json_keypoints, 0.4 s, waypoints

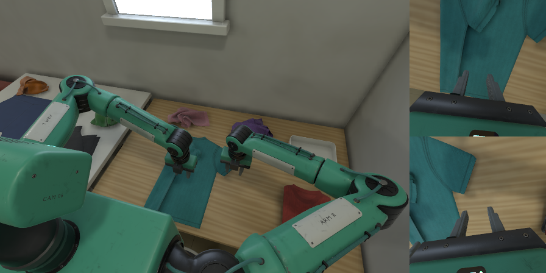R 501 -213 108, -1 4 -100, 0 -100 -4, 42. L 433 -18 116, 0 8 -100, -1 -100 -8, 39. Base. Camera 50 -264 871, 60 22 -77, 28 -96 -5
{"right": {"points": [501.2, -218.2, 228.2, 500.5, -182.4, 109.5, 500.6, -244.4, 107.0]}, "left": {"points": [432.4, -27.1, 235.3, 432.5, -47.0, 113.4, 432.8, 11.5, 117.9]}, "base": [0.0, 0.0, 0.000]}

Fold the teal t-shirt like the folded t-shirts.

{"right": {"points": [596.8, -211.9, 198.1, 596.9, -181.2, 78.0, 597.0, -243.1, 78.1]}, "left": {"points": [324.0, -88.7, 197.9, 324.0, -117.0, 77.7, 324.3, -58.4, 78.2]}}
